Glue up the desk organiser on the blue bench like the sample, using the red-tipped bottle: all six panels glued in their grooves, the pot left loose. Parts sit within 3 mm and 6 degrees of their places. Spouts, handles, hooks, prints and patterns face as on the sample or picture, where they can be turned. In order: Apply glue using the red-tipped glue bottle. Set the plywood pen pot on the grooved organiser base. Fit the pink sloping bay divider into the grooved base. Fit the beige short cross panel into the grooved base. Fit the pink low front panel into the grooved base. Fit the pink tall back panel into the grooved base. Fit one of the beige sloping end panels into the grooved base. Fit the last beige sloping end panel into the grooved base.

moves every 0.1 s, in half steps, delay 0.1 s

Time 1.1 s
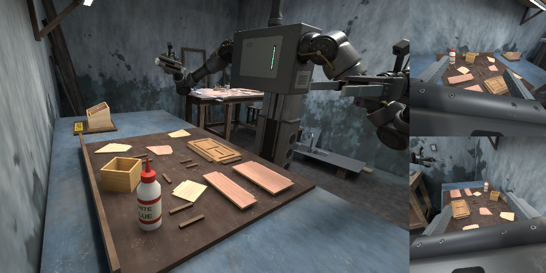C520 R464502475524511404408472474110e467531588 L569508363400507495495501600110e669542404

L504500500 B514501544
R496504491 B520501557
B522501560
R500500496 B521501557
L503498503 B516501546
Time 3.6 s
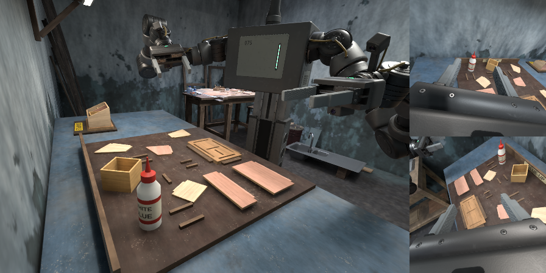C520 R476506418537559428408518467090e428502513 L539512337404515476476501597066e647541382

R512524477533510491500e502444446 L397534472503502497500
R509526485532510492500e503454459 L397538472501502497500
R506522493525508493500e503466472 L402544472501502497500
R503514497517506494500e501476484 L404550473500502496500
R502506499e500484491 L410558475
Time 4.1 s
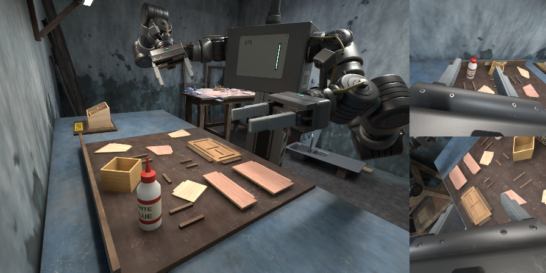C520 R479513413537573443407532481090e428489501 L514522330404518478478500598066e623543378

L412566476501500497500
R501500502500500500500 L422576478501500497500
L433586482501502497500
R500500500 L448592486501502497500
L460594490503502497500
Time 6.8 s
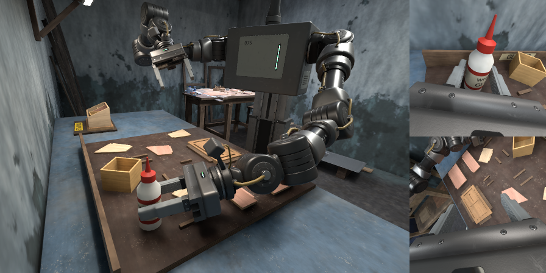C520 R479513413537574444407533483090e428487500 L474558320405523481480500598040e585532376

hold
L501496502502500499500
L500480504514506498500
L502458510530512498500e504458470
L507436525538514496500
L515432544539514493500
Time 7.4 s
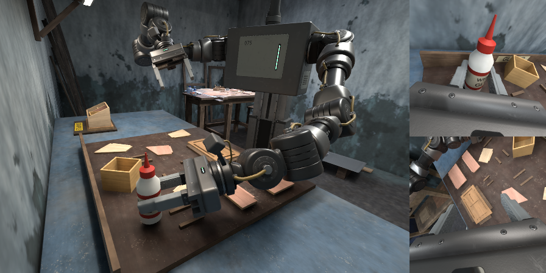C520 R479513413537574444407533483090e428487500 L474554321404525487484490598038e585528374

L522436563538514492500
L529448574538514492500
L532464584537514490500
L533474588537512490500
L533484593538512487500
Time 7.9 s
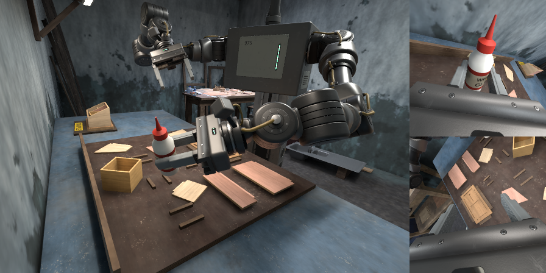C520 R479513413537574444407533483090e428487500 L480540337406533507493459591038e592527370

L533490593537512485500e508520512
L529494579537512485500
L522498563541508484500e498494496
L512500536561492479500e505484487
L504500514582472472500e505490491
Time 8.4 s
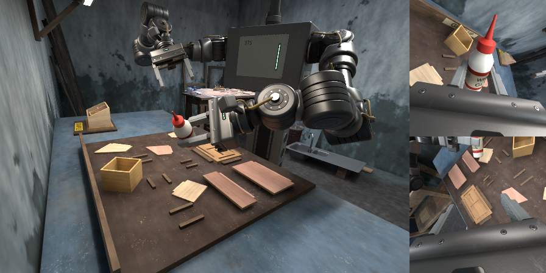C520 R479513413537574444407533483090e428487500 L487538357412539527493432573038e595530372

L501500502593460467500e504494494
L500500500596456465500
L500498500596456465500e500500500
L501500502595456468500e501504502
L502498499597456467500e504498498
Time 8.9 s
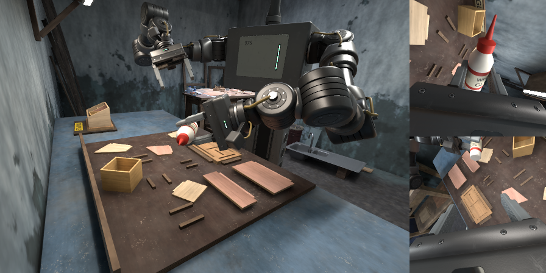C520 R479513413537574444407533483090e428487500 L488538359414540531458409498038e595529370

L502500504591460468500e504498498
L511500524572476470500e508490490
L520500553548496476500e518488485
L533500582537508479500e528490485
L540502603534510478500e539496489
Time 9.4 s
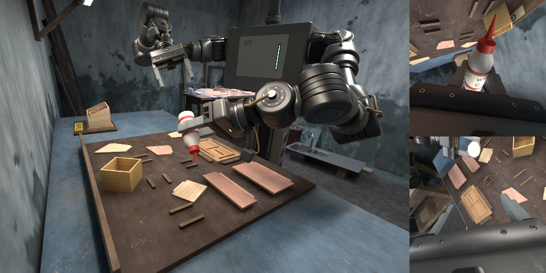C520 R479513413537574444407533483090e428487500 L489538362415541534447445435038e597528369

L545504614533510476500e542498490
L546506615532510474500e537496490
L545512614532510474500e526506499
L544514612530510473500e519510502
L544522612530510473500e514514507
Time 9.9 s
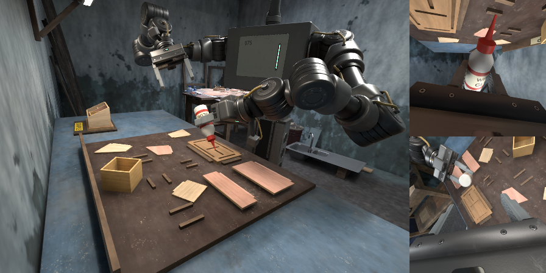C520 R479513413537574444407533483090e428487500 L500540391429545554434481428038e606527367

L544528605529510472500
L535538581528510470500
L524540553524508471500e490502502
L511526524516506482500e495490494
L502510505
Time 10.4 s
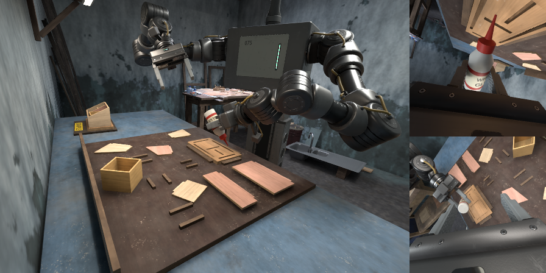C520 R479513413537574444407533483090e428487500 L510548414445545570428517433038e607531369

hold
hold
hold
hold
L507508497
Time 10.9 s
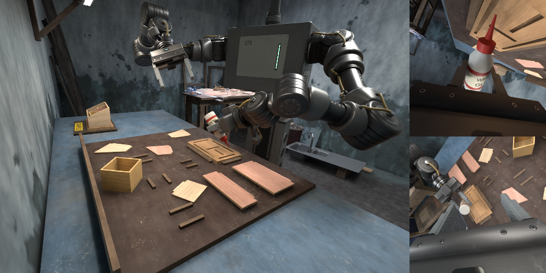C520 R479513413537574444407533483090e428487500 L510549415447545572428521434038e607530368

L515516493
L518520492
L516518491
L506510499
L495504509
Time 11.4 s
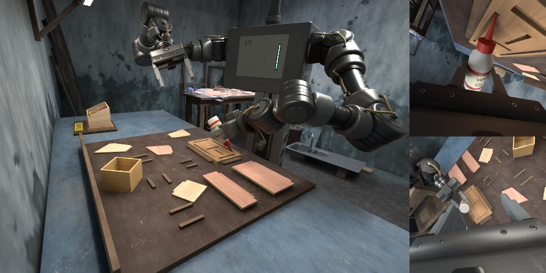C520 R479513413537574444407533483090e428487500 L513553413447545572428521434038e610531369

L486500522
L479500531
L476500535
L478500534
L478500534
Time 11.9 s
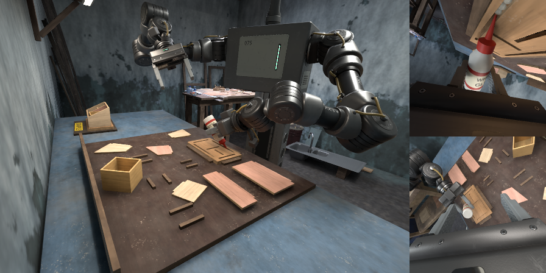C520 R479513413537574444407533483090e428487500 L509553420447545572428521434038e606533371

L478500534
L476498535
L478498534
L478498534
L477500532
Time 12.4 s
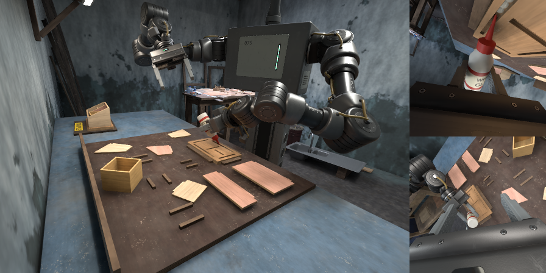C520 R479513413537574444407533483090e428487500 L503553428447545572428521434038e600536374

L477500532
L477500532
L482498528
L486496522
L485484516
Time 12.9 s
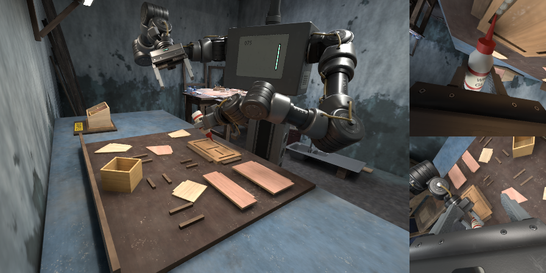C520 R479513413537574444407533483090e428487500 L498553436447545572428521434038e593537378

L481474511
L486478493
L496492471
L506500445
L509502428
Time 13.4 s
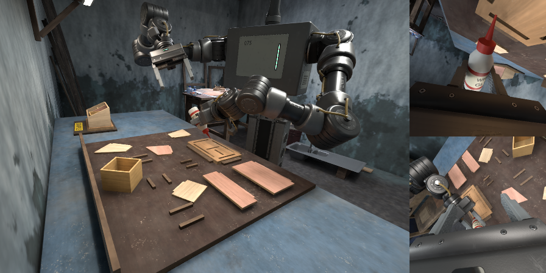C520 R479513413537574444407533483090e428487500 L495550434447545572428521434038e590535377

L508500422
L505500425
L504500446
L505504467
L511512480
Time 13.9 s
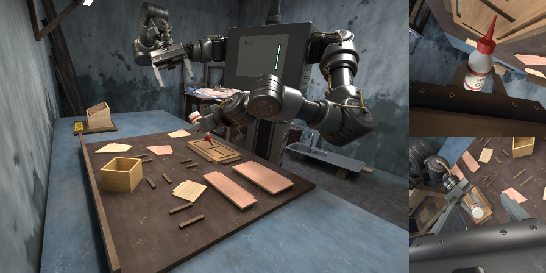C520 R479513413537574444407533483090e428487500 L497550417447545572428521434038e593529371

L518520485
L516516491
L509506491
L507500490
L507500490
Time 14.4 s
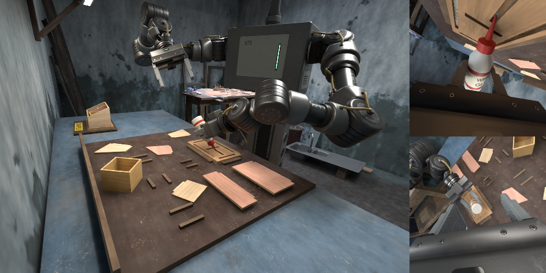C520 R479513413537574444407533483090e428487500 L500553414447545572428521434038e597529370

L508500488
L509500487
L510498484
L509498487
L509500487
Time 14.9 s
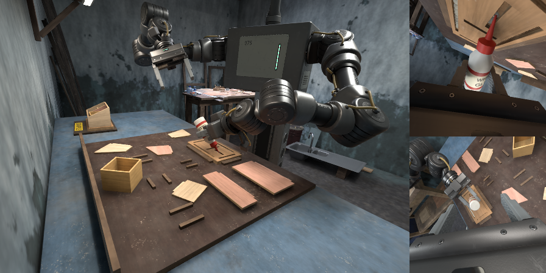C520 R479513413537574444407533483090e428487500 L502553410447545572428521434038e599529369

L509500487
L509500487
L509500487
L508500490
L504496494
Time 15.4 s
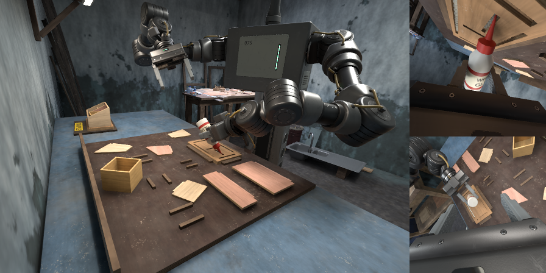C520 R479513413537574444407533483090e428487500 L504553407447545572428521434038e601528368

L492484506
L482474513
L483478512
hold
hold
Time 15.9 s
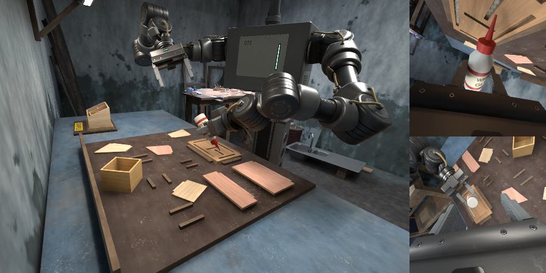C520 R479513413537574444407533483090e428487500 L502550408447545572428521434038e598526368

hold
L483502486502498499500
L466502474
L462502474
L472504477
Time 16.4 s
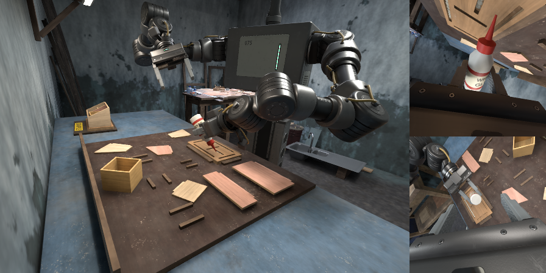C520 R479513413537574444407533483090e428487500 L497550405447545572428522434038e595524368

L494512483
L511520486
L512518497
L499508507
L486500522
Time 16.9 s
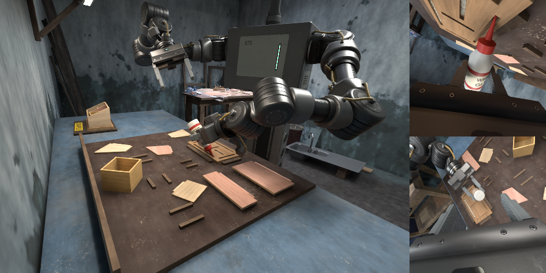C520 R479513413537574444407533483090e428487500 L496553402447545572428521434038e593523368

L479500531
L476500535
L478500534
L478500534501500502500
L478498534
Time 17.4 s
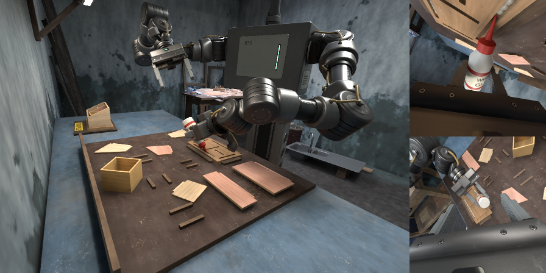C520 R479513413537574444407533483090e428487500 L491554409447545572428521434038e589525370

L476498535
L476498535
L476500535
L478500534
L478500534
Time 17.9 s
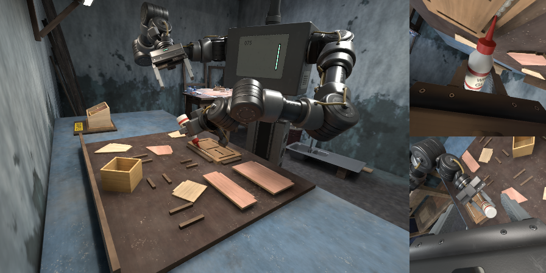C520 R479513413537574444407533483090e428487500 L485553418447544572428521434038e584527374

L479500531
L484500527
L487496519
L483484516
L479474516500498500500
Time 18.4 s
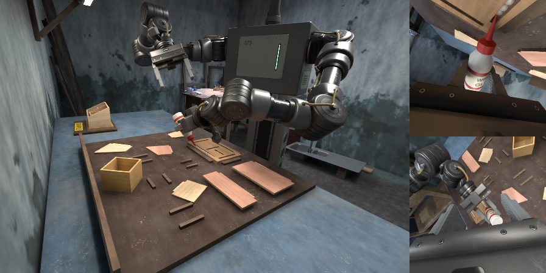C520 R479513413537574444407533483090e428487500 L481553425447544572428521434038e579528378

L482476508496490500500
L488484499493480499500
L491488491491470500500
L493490490489464500500
L492492488487462500500
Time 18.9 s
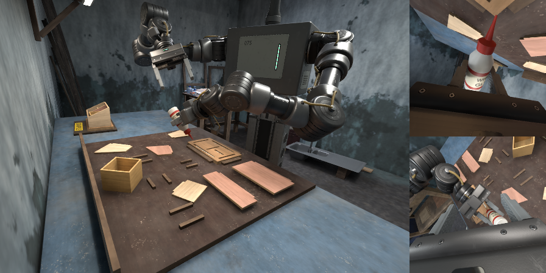C520 R479513413537574444407533483090e428487500 L477549426439548563437519424038e579530378

L490494487488462499500
L489496485488462499500
L489498485488462499500
L488500483487462500500
L490502483487462500500
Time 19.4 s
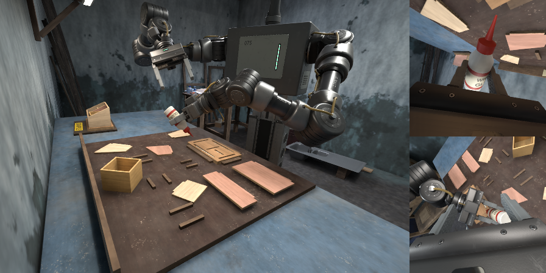C520 R479513413537574444407533483090e428487500 L474548422421554530470509405038e582535381

L490504483487462500500
L491504484488462499500
L493504485486462498500e479508521
L494506483486462498500e479506521
L496508486487462500500e479504523
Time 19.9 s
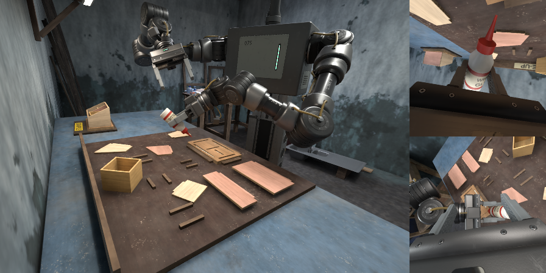C520 R479513413537574444407533483090e428487500 L471549418418557496503497400038e578538386

L497508488488462499500e479498512
L500508489488466499500
L500506491491472500500
L502504495496484500500
L501500497497494499500
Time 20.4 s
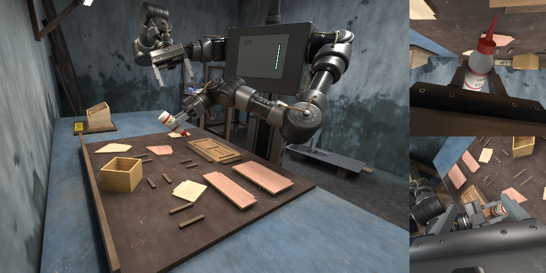C520 R479513413537574444407533483090e428487500 L471551415424556467532488406038e573536388

hold
hold
hold
L511510504499502503500
L520518504
L525522502
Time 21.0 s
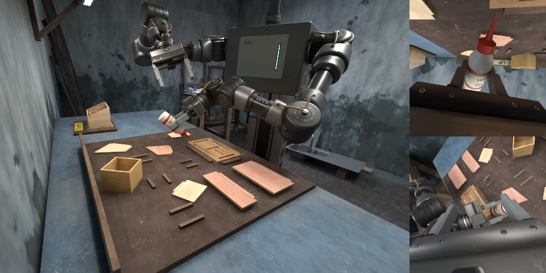C520 R479513413537574444407533483090e428487500 L471551415424556466533487406038e572534387

L522520505
L516512506
L511504506
L510500508
L513500509
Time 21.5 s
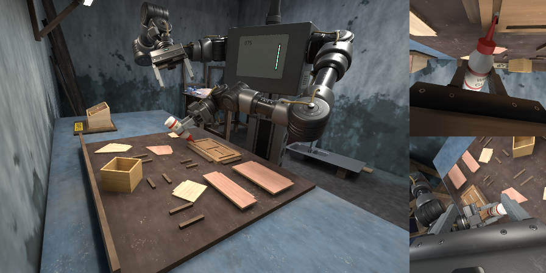C520 R479513413537574444407533483090e428487500 L476555416423555466532487406038e574531383

L516500510
L516500510
L516500510
L515500509
L516500510
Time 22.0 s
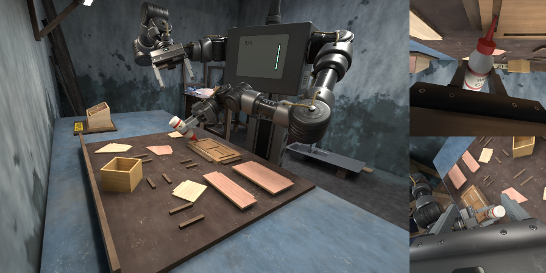C520 R479513413537574444407533483090e428487500 L480556418424555466532487406038e576533383

L516498510
L516498510
L516498510
L515500509
L516500510
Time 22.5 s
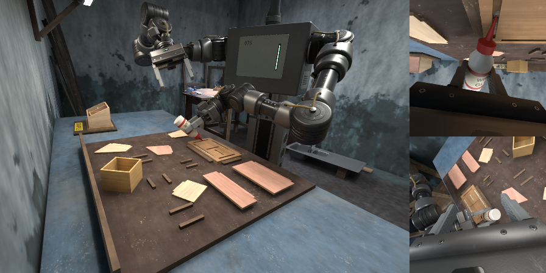C520 R479513413537574444407533483090e428487500 L484555421423555466532487406038e577533383

L514498511
L514498511
L512500508
L507498506
L489486500
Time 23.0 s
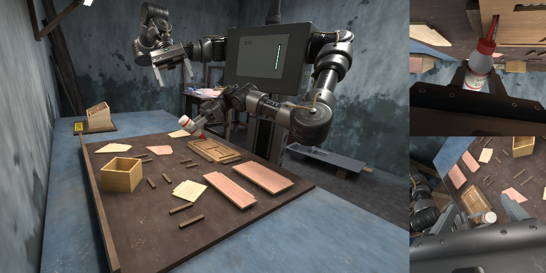C520 R479513413537574444407533483090e428487500 L488555424423555466532487406038e578534383

L475474494
L478480477
L492490462499500503500
L500498443
L502500427
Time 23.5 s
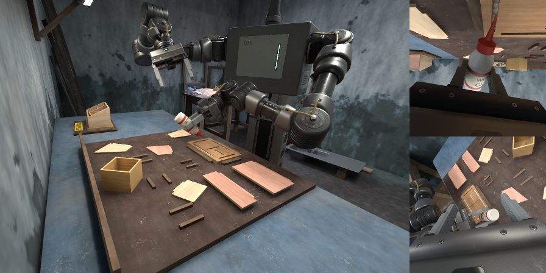C520 R479513413537574444407533483090e428487500 L484552420423555466532487406038e579538385

L504502421
L503500424
L501500445
L501500464
L514510487
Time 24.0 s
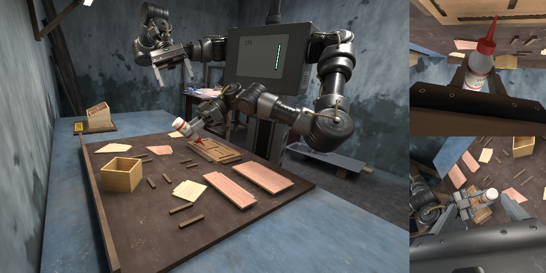C520 R479513413537574444407533483090e428487500 L484552402423554467532487406038e589538380

L524520500
L523516507
L516506506
L512500508
L514502511
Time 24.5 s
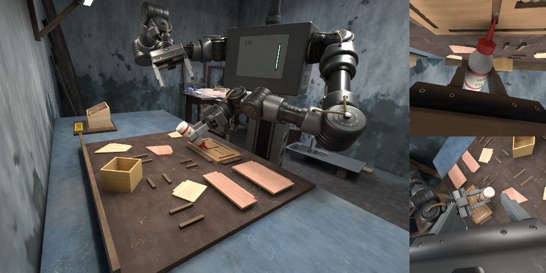C520 R479513413537574444407533483090e428487500 L488555401423554466532487406038e593534375

L516500510
L517500512
L516498510
L517500512
L517500512
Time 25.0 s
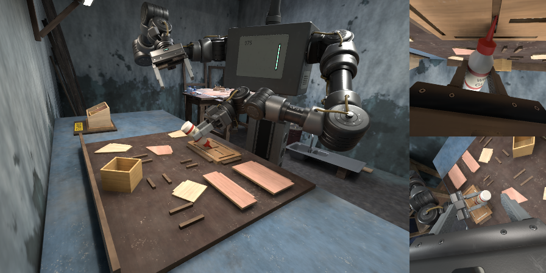C520 R479513413537574444407533483090e428487500 L492556404423554466532487406038e595534374

L516500510
L516498510
L516498510
L513498509
L506498508
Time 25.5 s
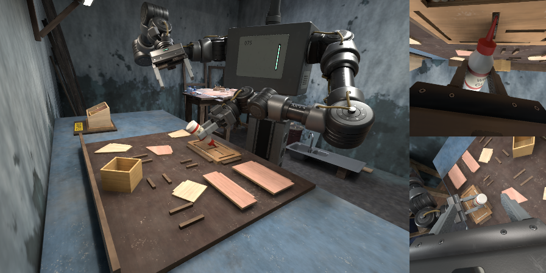C520 R479513413537574444407533483090e428487500 L496555406423554466532487406038e595530371

L488486503
L474474496
L481482493
hold
hold
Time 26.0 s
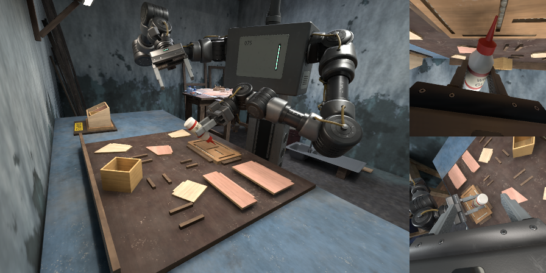C520 R479513413537574444407533483090e428487500 L494552407423555467532488406038e596543381

hold
hold
L501498484499500503500
L501498464500500504500e514460458
L501498440500500504500e530476469
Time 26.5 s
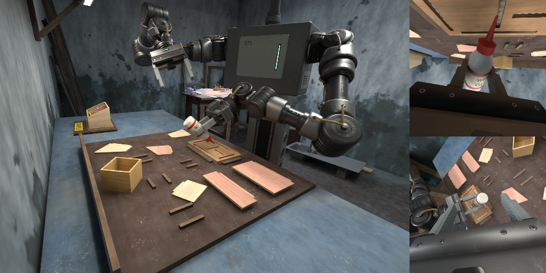C520 R479513413537574444407533483090e428487500 L494552406423554466532487406038e596540379

L503504428e541506493
L504504421
L503500424
L501500445
L502502466
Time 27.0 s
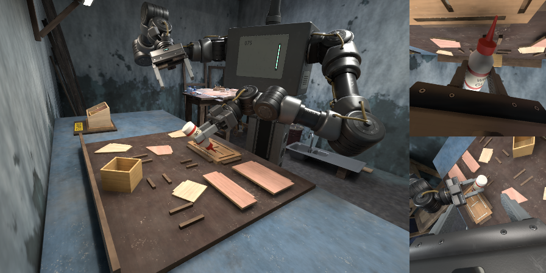C520 R479513413537574444407533483090e428487500 L494552388422552466532488406038e605537374

L514510487
L524520500
L523516507
L514506507
L511500506
